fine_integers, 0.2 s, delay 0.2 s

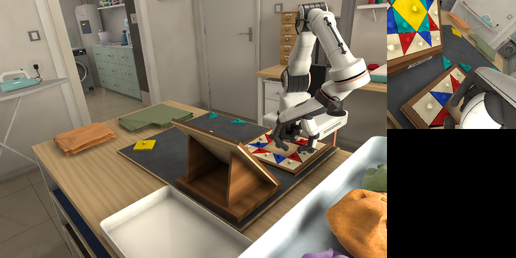R 532 311 42, 0 1 -100, 31 -95 0, 12, tips 24 43 154, 25 91 157, 9 62 105, -14 57 93, -31 56 84. Base. Camera 1250 775 510, -53 -75 -40, -79 61 -10
53168,31078,4205,-30985,-4898,-81,1195,2432,4308,15426,2452,9061,15664,918,6205,10475,-1419,5699,9345,-3067,5566,8406,0,0,0

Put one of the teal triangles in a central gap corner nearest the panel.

55603,27885,5724,-31297,-2194,-95,1185,2442,4319,15426,2445,9009,15656,914,6216,10524,-1427,5698,9364,-3035,5575,8399,4,-11,0
